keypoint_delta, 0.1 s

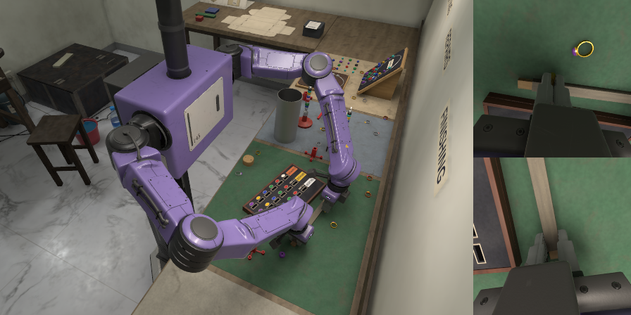R 190 914 542, 16 97 20, 77 0 -64, 19. L 309 901 657, -5 100 4, -65 -1 -76, 5. Base. Camera 930, -1 70 71, 100 1 0

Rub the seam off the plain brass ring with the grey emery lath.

R500500498515500487486500511 L471501453496499513489498505 B500500500
